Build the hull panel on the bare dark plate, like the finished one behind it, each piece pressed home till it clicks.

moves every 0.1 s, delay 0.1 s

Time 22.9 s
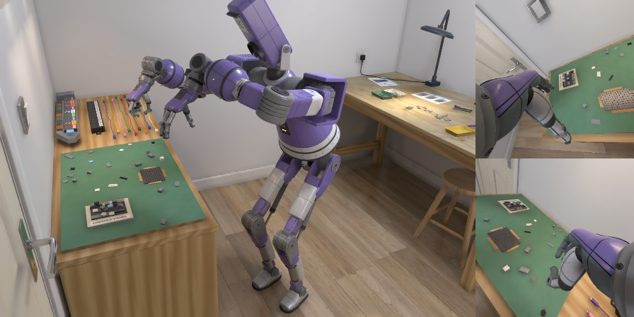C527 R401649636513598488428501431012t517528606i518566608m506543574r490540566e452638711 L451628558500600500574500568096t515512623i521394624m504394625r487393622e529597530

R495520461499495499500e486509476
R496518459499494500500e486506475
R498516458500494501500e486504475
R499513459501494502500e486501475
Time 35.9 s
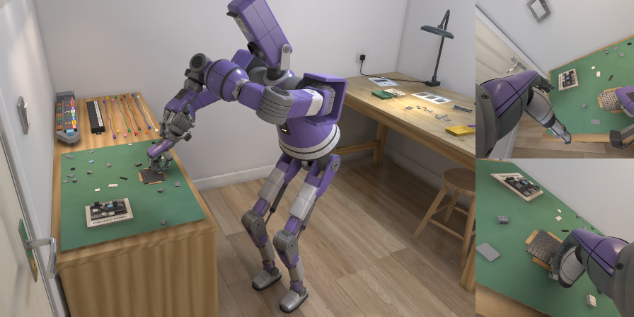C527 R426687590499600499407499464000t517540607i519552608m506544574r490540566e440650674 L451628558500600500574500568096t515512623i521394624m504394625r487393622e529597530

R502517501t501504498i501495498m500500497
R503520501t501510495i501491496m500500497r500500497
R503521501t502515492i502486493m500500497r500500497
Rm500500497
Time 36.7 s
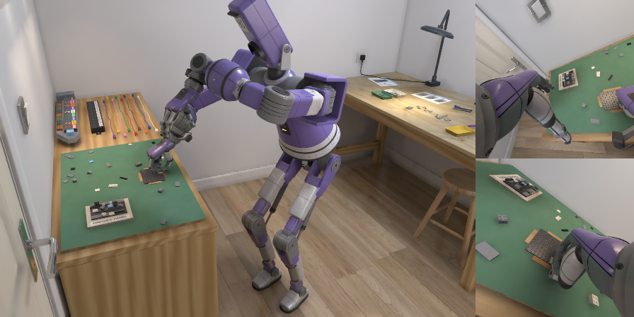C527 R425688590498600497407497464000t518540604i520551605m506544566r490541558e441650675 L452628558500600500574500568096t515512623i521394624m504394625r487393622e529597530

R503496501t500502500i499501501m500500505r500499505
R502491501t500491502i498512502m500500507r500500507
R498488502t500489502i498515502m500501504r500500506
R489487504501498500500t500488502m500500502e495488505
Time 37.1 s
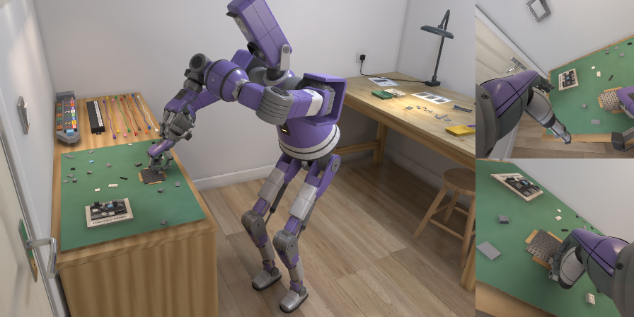C527 R426686590500600499407499464000t518537606i519558607m507544572r490540564e440650674 L451628557500600500574500568096t515512623i521394624m504394625r487393622e529598530

R479488507501497500500m500500502
R465490512500495500500t500497500
R453493516500493500500
R444496520500492500500
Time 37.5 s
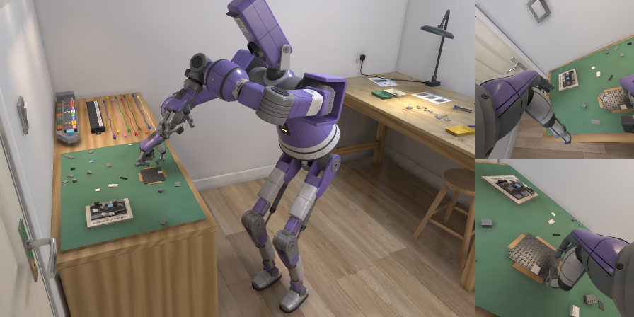C527 R415681594500600500409500459013t518528607i518566608m507544574r490540566e439645678 L451628557500600500574500568096t515512623i521394624m504394625r487393622e529597530

R440498521500491500500
R439499521499491500500
R440500521499491500500
R441501521499491501500e496491499
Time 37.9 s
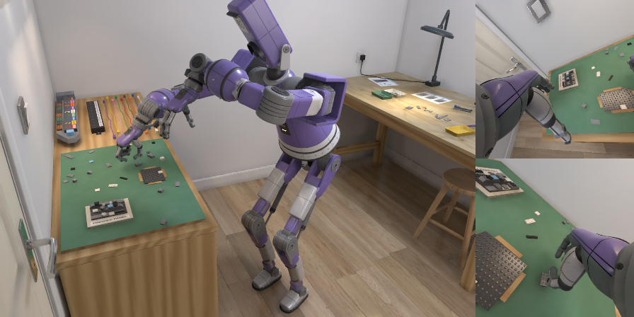C527 R391680602500600500415500448013t518528607i518566608m507544574r490540566e438639685 L451628557500600500574500568096t515512623i521394624m504394625r487393622e529597530

R448503518500492501500
R457504515500494501500
R470506510500496501500
R484507506500498501500
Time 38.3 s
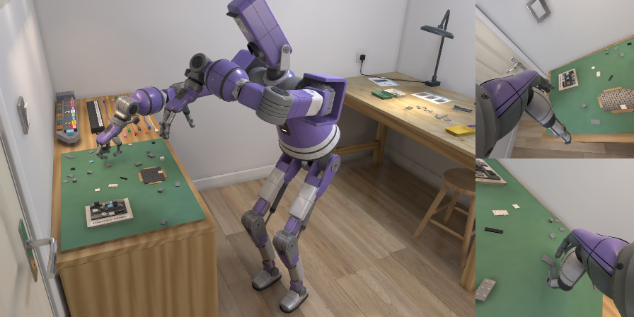C527 R371681609500600500421500439013t518528607i518566608m507544574r490540566e437637683 L451628558500600500574500568096t515512623i521394624m504394625r487393622e529598530

R493506502500499500500
R498503500
R499501500
hold
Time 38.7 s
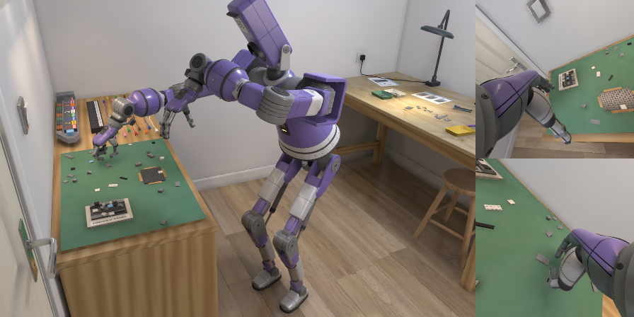C527 R368683610500600500422500438013t518528607i518566608m507544574r490540566e436638680 L451628558500600500574500568096t515512623i521394624m504394625r487393622e529597530

hold
R504505490
R507510481
R506513484
R502512494
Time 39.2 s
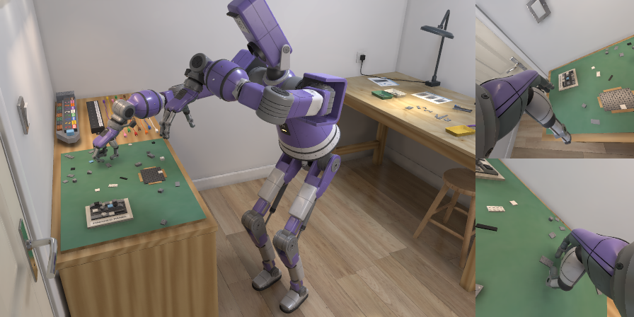C527 R369685606500600500421500438013t518528607i518566608m507544574r490540566e436639678 L451628558500600500574500568096t515512623i521394624m504394625r487393622e529597530

R500508500
R500505500
hold
hold
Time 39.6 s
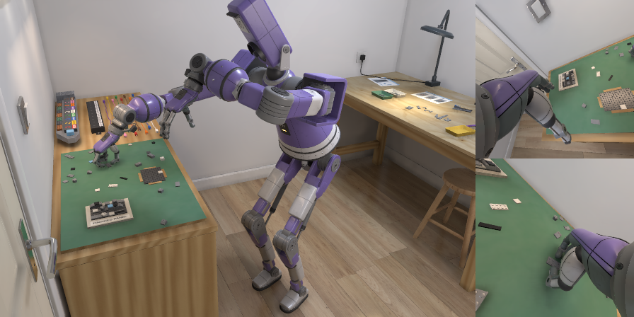C527 R369689605500600500421500438013t518528607i518566608m507544574r490540566e437640677 L451628558500600500574500568096t515512623i521394624m504394625r487393622e529597530

Rt500503500i500497500
Rt500505500i500495500
hold
Rt500503500i501495501
Rt500502500i501495501
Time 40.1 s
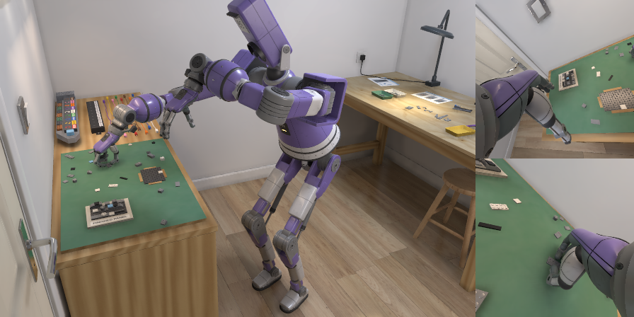C527 R370689604500600500421500438007t518531607i518562607m507544574r490540566e437640677 L451628558500600500574500568096t515512623i521394624m504394625r487393622e529598530

Rt500502500i501495500
Rt500499499i500499499
Rt500502498i500498498m500500499r500500498
Rt500504497i500496497m500500497r500500497
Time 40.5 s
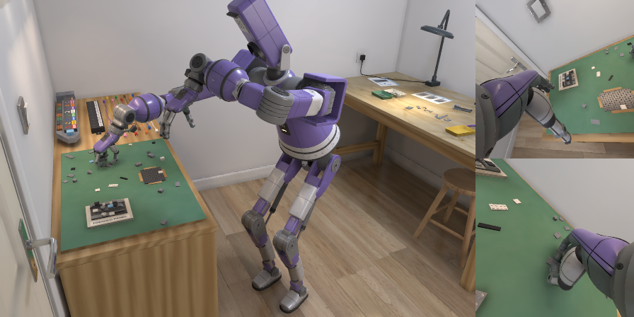C527 R369688604500600500421500438005t518532607i519559608m507544574r490540566e437640677 L451628557500600500574500568096t515512623i521394624m504394625r487393622e529598530

Rr500500497
Rt500504498i501494498m500500497r500500497
R500497500m500500497r500500497
R500493500m500500497r500500497
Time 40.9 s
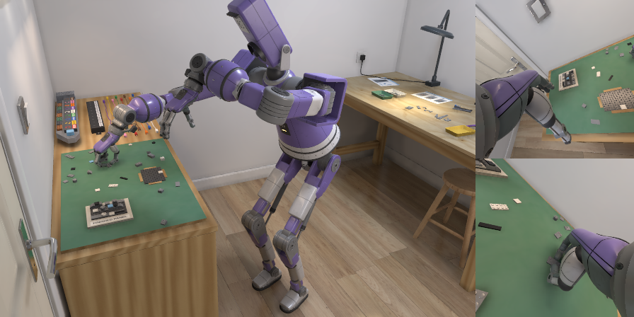C527 R370689604500600500422500438004t518533606i518559608m507544571r490540562e437640677 L451628558500600500574500568096t515512623i521394624m504394625r487393622e529598530

R499485500
R500480500m500500497r500501497
R500486500
R500494500m500500497r500501498
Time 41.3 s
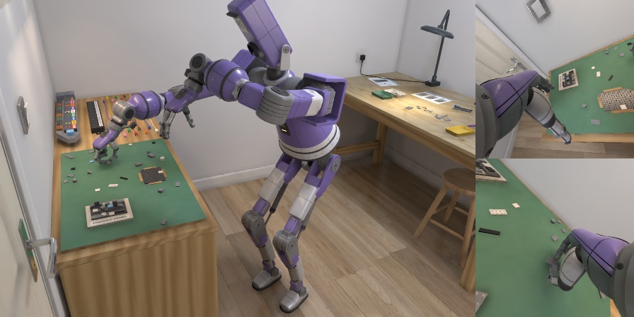C527 R370684605500600500421500438004t518533607i518559608m507544567r490540559e436639677 L451628558500600500574500568096t515512623i521394624m504394625r487393622e529598530

hold
Rm500501497r500501499
R501501500
R506501499500501500500
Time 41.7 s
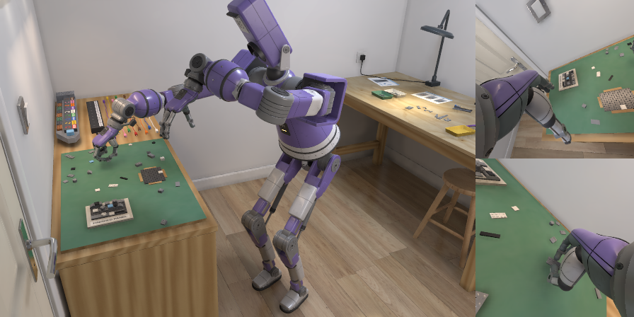C527 R370682605500600500421500438005t518533607i518559608m507544564r490542557e436638677 L451628558500600500574500568096t515512623i521394624m504394625r487393622e529598530

R514501497500502500500r500501499
R526501495499504500500
R536501493499506500500e504500516
R547501491499508499500
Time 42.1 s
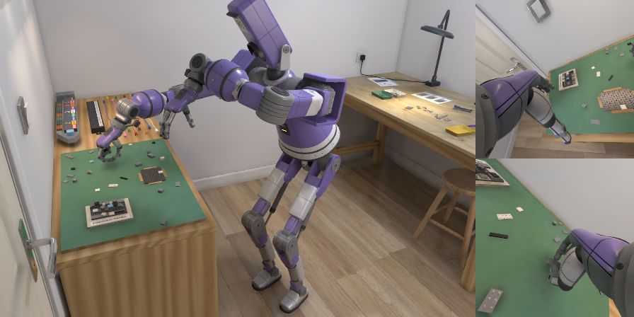C527 R375682603500600499420500441005t518533607i518559608m507545563r490543556e437639680 L451628557500600500574500568096t515512623i521394624m504394625r487393622e529598530

R554501490499509498500
R557502490499509498500
R557502489499508499500
R556503489499508499500
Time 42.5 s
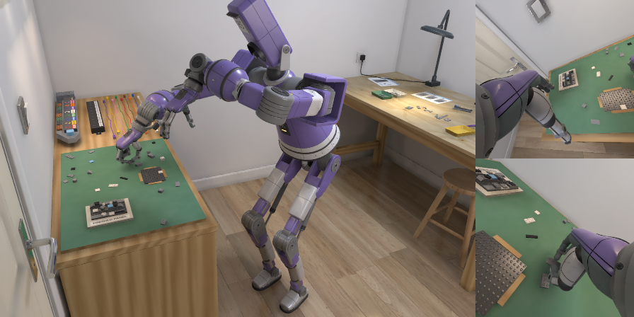C527 R396683600501600498413500451005t518533607i518559608m507545563r490543556e439640686 L451628558500600500574500568096t515512623i521394624m504394625r487393622e529598530

R551503490499508499500
R541505492499507498500
R532505494499505499500e501508491
R519505496500503499500e500504494
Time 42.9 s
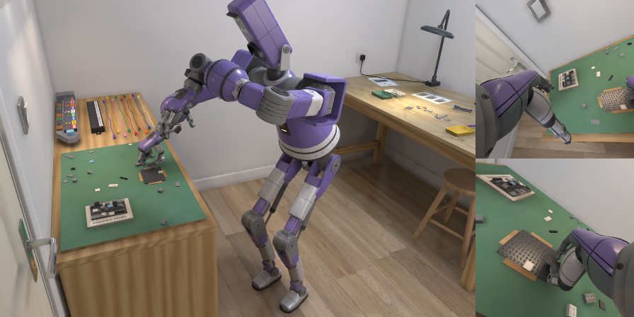C527 R417684596501600496408499461005t518533607i518559608m507545563r490543556e440645684 L451628557500600500574500568096t515512623i521394624m504394625r487393622e529598530

R509504498
hold
R500502500
hold
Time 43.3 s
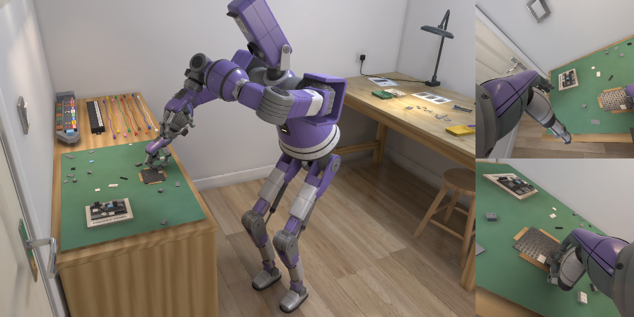C527 R423686595502600495407500463005t518533607i518559608m507545563r490543556e440646682 L451628558500600500574500568096t515512623i521394624m504394625r487393622e529598530

hold
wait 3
R501502500
R502504500499501499500
R502504500
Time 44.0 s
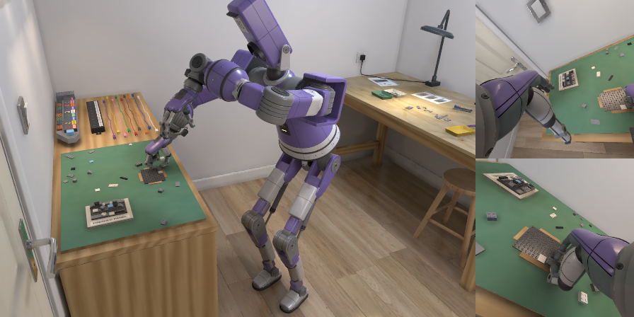C527 R423686595502600495407500463005t518533607i518559608m507545563r490543556e440646682 L451628558500600500574500568096t515512623i521394624m504394625r487393622e529598530

R501503499
hold
R500502499
hold
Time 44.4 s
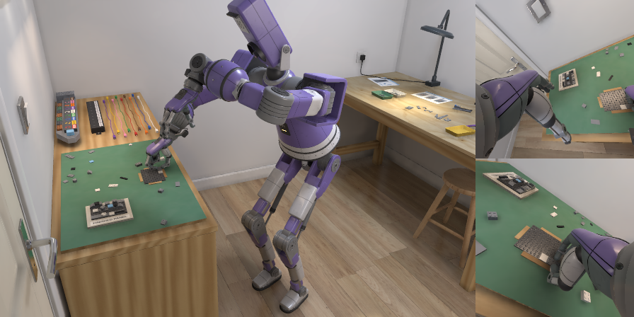C527 R423687595503600495407501464005t518533607i518559608m507545563r490543556e441647682 L451628558500600500574500568096t515512623i521394624m504394625r487393622e529598530

hold
R499501499
hold
R498501499
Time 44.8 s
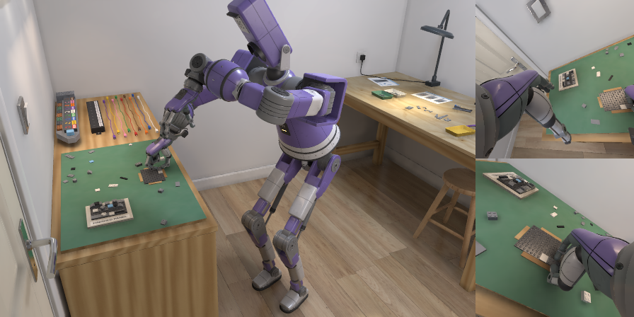C527 R423687595503600495407501464005t518533607i518559608m507545563r490543556e441647682 L451628558500600500574500568096t515512623i521394624m504394625r487393622e529598530

hold
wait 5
R499502500t500508496i502491495m500500501r500500501
R500503500
Rt500503499i500497499
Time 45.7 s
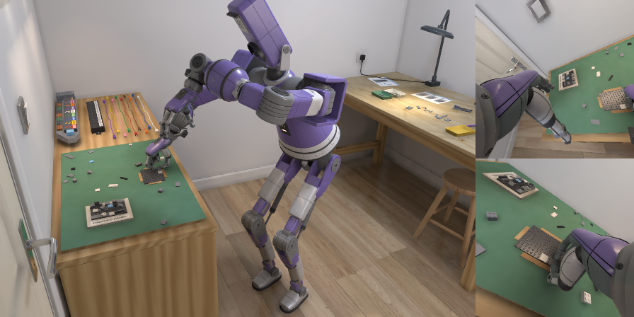C527 R423687595503600495407501464005t518532607i518559608m507545563r490543556e441647682 L451628558500600500574500568096t515512623i521394624m504394625r487393622e529598530

R500501500501500500500t500499500i500501500m500500499r500500499
R500498500503499501500t500498500m500500499r500500499
R501495500505499503500t500497500i500502500
R501495499504500503500t500499500i499503500m500499502r500499502
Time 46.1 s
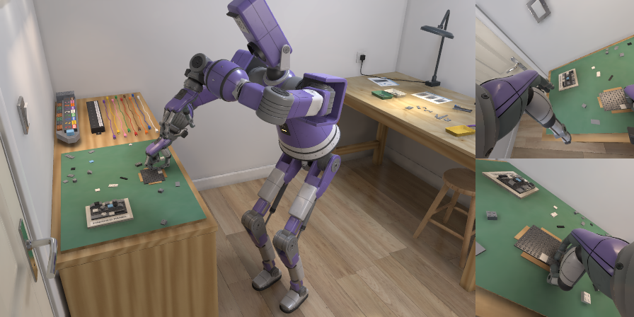C527 R423687595502600496407501464006t518532607i519559608m507545563r490543556e440647681 L451628557500600500574500568096t515512623i521394624m504394625r487393622e529598530

Rt500501500m500499507r500499505
Rm500498507r500499505
Rt500503500i501497500m499500509r500498508
Rt500505500i501495500
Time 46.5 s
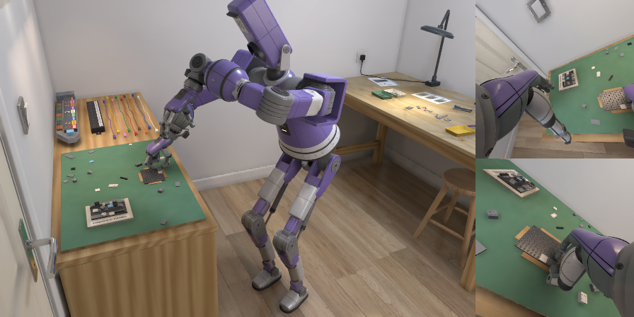C527 R423686595500600500407500464007t518531607i518562608m507543568r490542560e440647679 L451628557500600500574500568096t515512623i521394624m504394625r487393622e529598530

hold
Ri500495500m500500501
Rt500502500i500495500
Ri501495500
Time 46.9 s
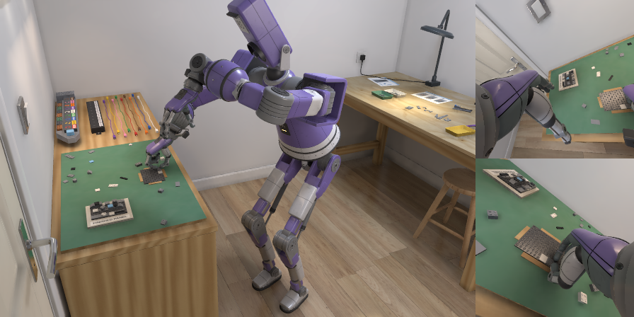C527 R423686595500600500407500464000t518536607i519557608m506544574r490540566e440647679 L451628558500600500574500568096t515512623i521394624m504394625r487393622e529598530

Rt500502500i501495500
Rt500503500
Rt500504500
R502501500t500505499
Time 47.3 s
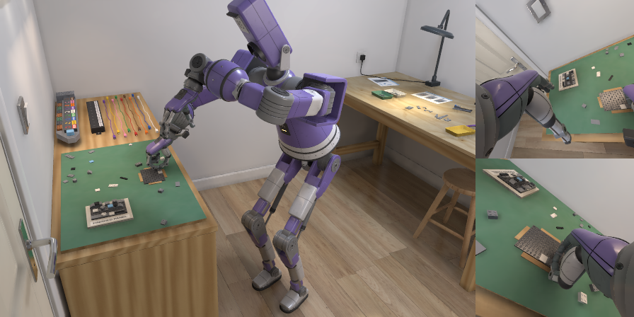C527 R423686595500600500407500464000t518538607i520551608m506543574r490540566e440647679 L451628558500600500574500568096t515512623i521394624m504394625r487393622e529598530

R505503500t500502498i500498498
R505509500t500502498i500497498m500500498r500501498
R503515500m500500497r500500497
R502520501t501504498i501495498m500500497r500500497
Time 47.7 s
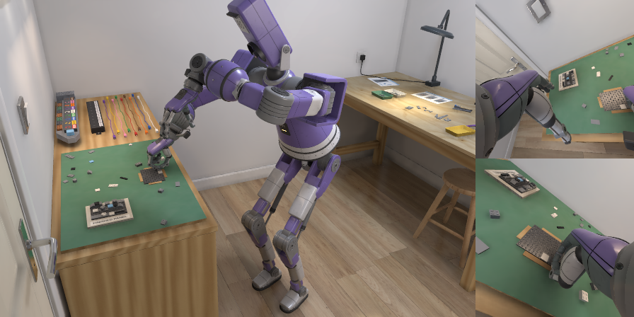C527 R424686594499600499407499464000t517540606i519551607m506543574r490540565e440648679 L451628558500600500574500568096t515512623i521394624m504394625r487393622e529598530

R502524501t502510496i502491496m500500497r500500497
R503524501t502515492i502487493m500500497r500500497
Rt502515493m500500497r500500497
Rm500500497r500501497
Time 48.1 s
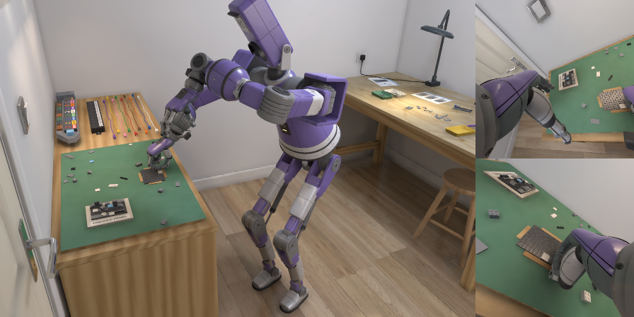C527 R424687594497600497407496464000t518540604i520550605m506544569r490540561e441649680 L452628558500600500574500568096t515512623i521394624m504394625r487393622e529598530

Rm500500497r500501497
R503521501
R503510500t501511496i501492497m500500501r500499501
R503499501t500498503i499501504m500500508r500499508
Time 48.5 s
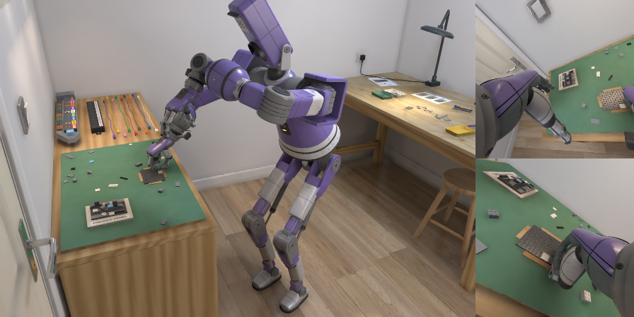C527 R423687595497600497407496464000t518540603i520550604m506544566r490541558e441649680 L452628558500600500574500568096t515512623i521394624m504394625r487393622e529598530

R503497503t500501503i499500503m500500508r500499508
R501499506t500503502
R500507505t500502499i500498499
R500514502t501509495i502492495m500500498r500501498
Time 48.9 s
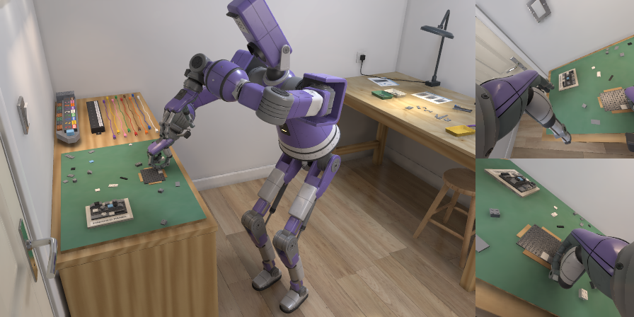C527 R424687596500600499407499464000t517540607i519552608m506543573r490540565e440648680 L451628557500600500574500568096t515512623i521394624m504394625r487393622e529598530

R501519501t502514490i503487492m500500497r500500497e502503501
R502523501t503516490i503486492m500500497r500500497e502503501
R501523501m500500497r500500497e503505500
Rt502516492i502487494m500500497r500500497
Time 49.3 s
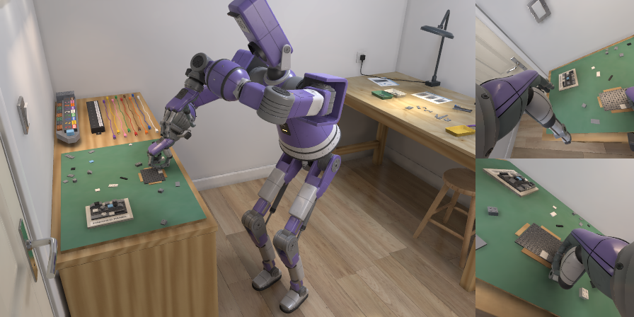C527 R424688596498600498407497464000t517539605i520550604m506544571r490540563e441648681 L452628558500600500574500568096t515512623i521394624m504394625r487393622e529598530

Rm500500497r500500497
R502522501m500500497r500501497
R502520501
R502508501t501512496i501493498m500500501r500500501
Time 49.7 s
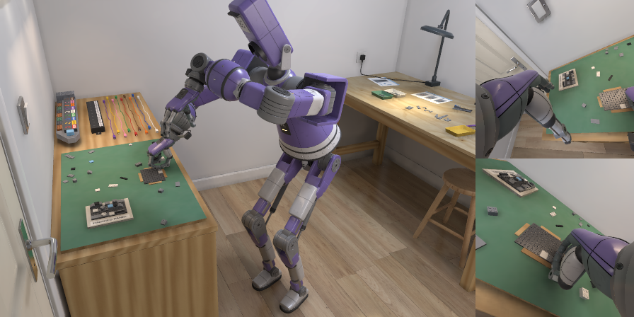C527 R424688596497600497407497464000t518539604i520550604m506544567r490541559e441648682 L452628558500600500574500568096t515512623i521394624m504394625r487393622e529598530

R502496501t500503500i499502502m500500505r500499505
R501491500t500491502i498514503m500500503r500499506
R498488499501499500500t500488502i498515502m500500502r500500506
R492488497500494500500t500489502m500500502
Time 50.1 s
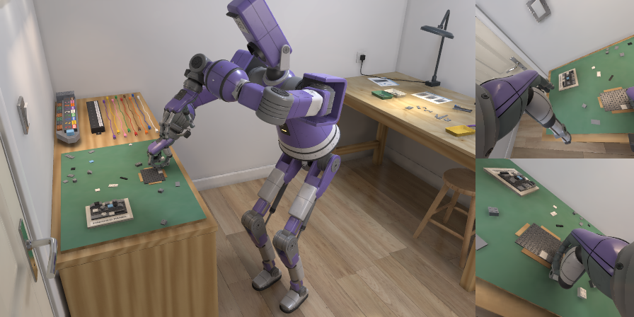C527 R424686596500600500407499464000t518539605i519555607m507543570r490540563e440647681 L451628557500600500574500568096t515512623i521394624m504394625r487393622e529598530

R483489493500489500500t500495500m500500504
R471490489500483500500
R462492485500477500500
R456496482500472499500
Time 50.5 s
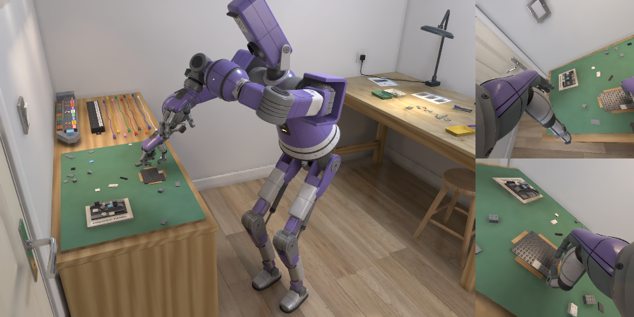C527 R417681593500600500413500450012t517528606i518566608m507543573r490541566e439644681 L451628558500600500574500568096t515512623i521394624m504394625r487393622e529597530

R451499481500469500500
R451501481499470501500
R455502483499473501500
R465504486499479500500
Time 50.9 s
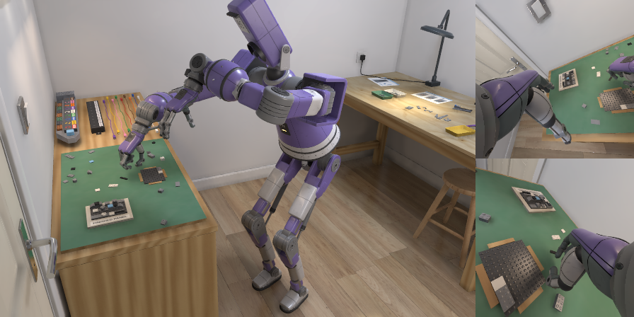C527 R399681586500600501440501420012t518528606i518566608m507543574r490541566e436641676 L451628558500600500574500568096t515512623i521394624m504394625r487393622e529597530

R475506490499485500500e496496478
R487506495499492501500
R494505498
R500504499500499500500
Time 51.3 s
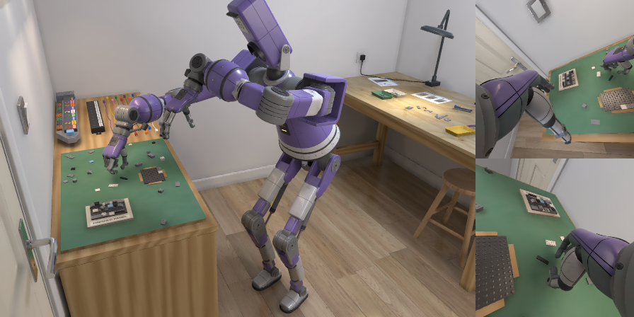C527 R388682581500600500460500408012t518528606i518566608m507543574r490541566e435639667 L451628557500600500574500568096t515512623i521394624m504394625r487393622e529598530

hold
R500500500
hold
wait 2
R508506493
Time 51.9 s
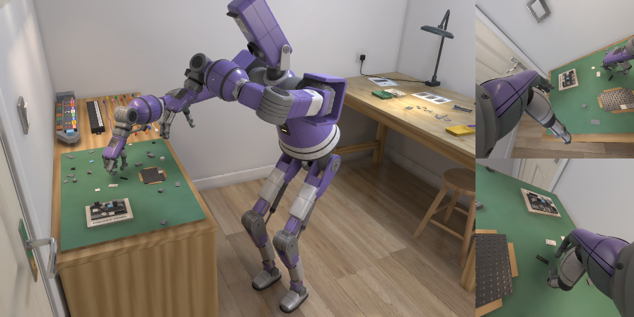C527 R388683581500600500461500408012t518528606i518566608m507543574r490541566e435640666 L451628558500600500574500568096t515512623i521394624m504394625r487393622e529597530

R515511488
R513512490
R505510496
R500508499
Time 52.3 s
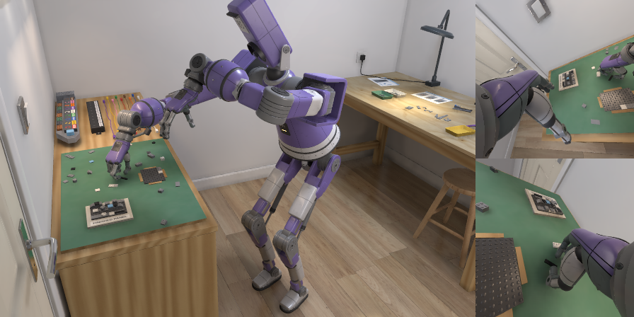C527 R392687578500600500461500408012t518528606i518566608m507543574r490541566e436642665 L451628557500600500574500568096t515512623i521394624m504394625r487393622e529598530

R500506500
hold
hold
Rt500503500i500497500
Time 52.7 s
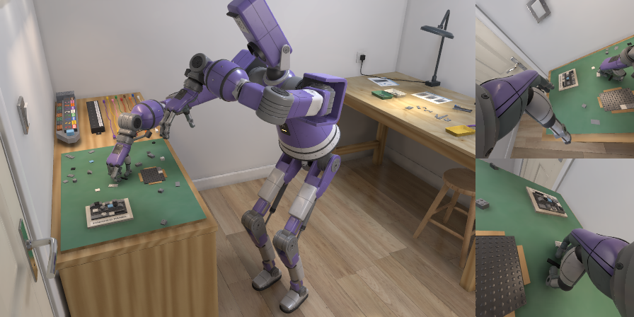C527 R392689578500600500461500408012t518528606i518566608m507543574r490541566e436642665 L451628558500600500574500568096t515512623i521394624m504394625r487393622e529598530

Rt500505500i500495500
hold
Ri501495500
Ri501496500
Rt500501500i501496500
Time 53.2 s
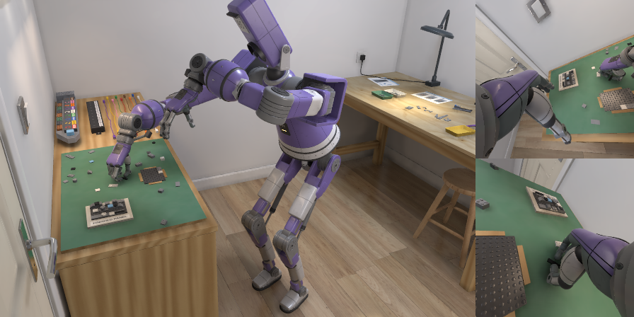C527 R392689578500600500461500408005t518533606i518561607m507543574r490541566e436642665 L451628558500600500574500568096t515512623i521394624m504394625r487393622e529598530

R500501500t500502500i500496500
Rt500503500i500496501
Rt500503500i500496501
Rt500503500i500496500
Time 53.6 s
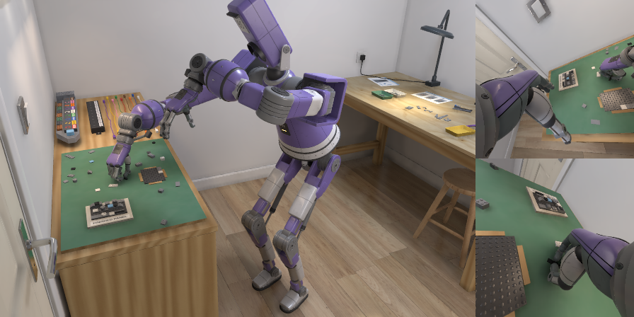C527 R392689578500600500461500408000t518536606i519555608m507543574r490541566e436643665 L451628557500600500574500568096t515512623i521394624m504394625r487393622e529598530

Rt500499500i500499500
Rt500502498i500498498m500500499r500500499
Rt501504497i501495497m500500497r500500497
hold
Rt501505498m500500497r500500497
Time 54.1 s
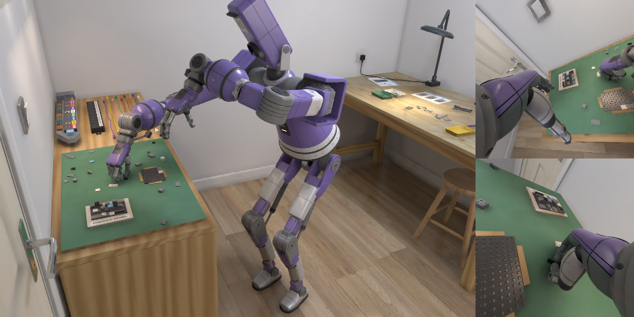C527 R392689578500600500461500408000t518536606i519554607m507544573r490541565e436642665 L451628558500600500574500568096t515512623i521394624m504394625r487393622e529598530

Rt500505498m500500497r500500497
Rm500500497
R500497500m500500497r500500497
R500493500
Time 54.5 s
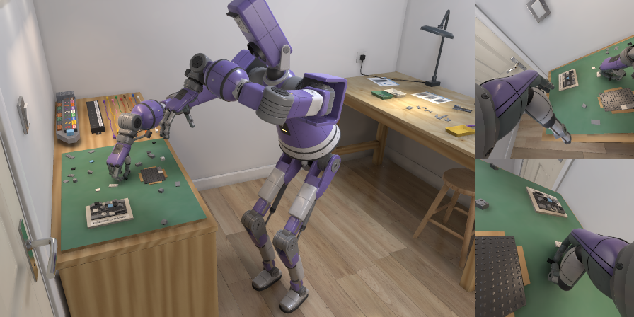C527 R392689578500600500461500408000t518535606i519554608m507544569r490541561e436642665 L451628558500600500574500568096t515512623i521394624m504394625r487393622e529598530

R499485500m500500497r500501497
R500481500
R500485500m500500497r500501498
hold
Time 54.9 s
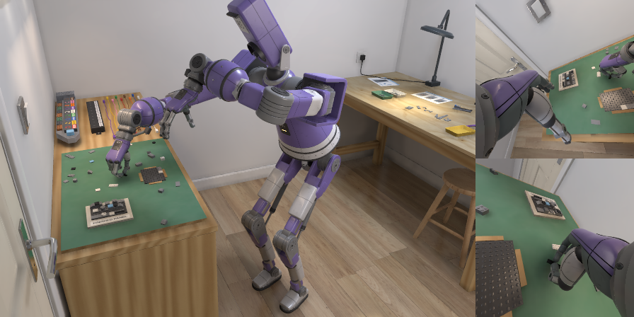C527 R392684578500600500461500408000t517535606i519554608m507544565r490542558e435641665 L451628558500600500574500568096t515512623i521394624m504394625r487393622e529598530

Rm500501498r500501498
hold
hold
R505500503500504500500
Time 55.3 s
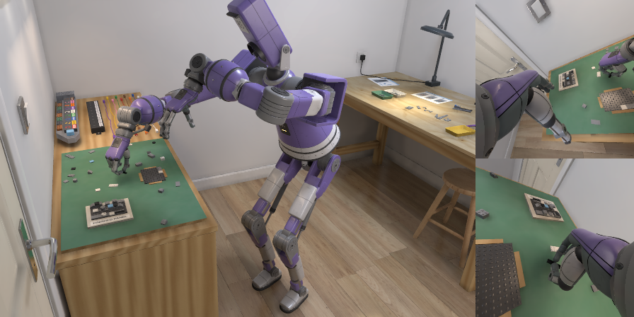C527 R392682578500600500461500408000t517535606i519554608m507545563r490543556e435640665 L451628558500600500574500568096t515512623i521394624m504394625r487393622e529598530

R511501506500508500500
R520501511500515500500
R529501515499521499500
R537501519499527498500
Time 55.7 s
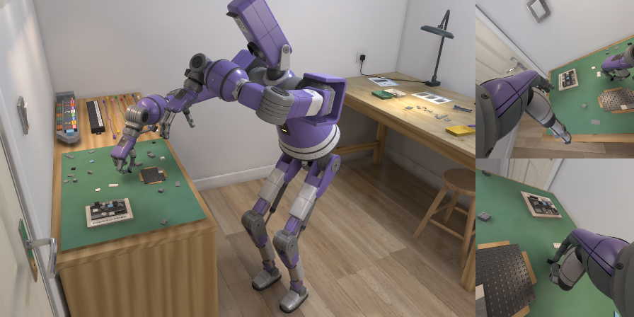C527 R398682581500600500447500415000t517535606i519554608m507545563r490543556e436641670 L451628557500600500574500568096t515512623i521394624m504394625r487393622e529598530

R541501522499531497500
R542502522499532497500e505503516
R540503521499531498500
R533504518500525498500
